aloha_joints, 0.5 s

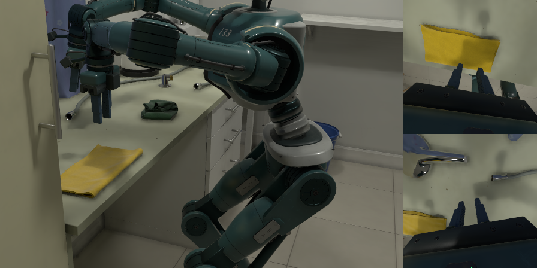R joints 109 28 -108 87 99 -77 56, 544 -129 892, 18 0 -98, 0 -100 0, 24. L joints 110 36 -104 106 -76 84 -137, 432 126 889, 0 0 -100, -41 -91 0, 33. Torso joints 268. Base. Camera 285 1264 1299, -8 -92 -37, -100 8 3
[1.911, 0.623, -1.815, 1.853, -1.322, 1.458, -2.386, 0.30, 1.903, 0.496, -1.885, 1.514, 1.722, -1.344, 0.976, 0.22, 0.268, 0.000, 0.000, 0.000]

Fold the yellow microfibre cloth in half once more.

[1.756, 0.455, -1.912, 1.866, -1.486, 1.280, -2.163, 0.30, 1.903, 0.495, -1.885, 1.513, 1.723, -1.345, 0.975, 0.22, 0.267, 0.000, 0.000, 0.000]
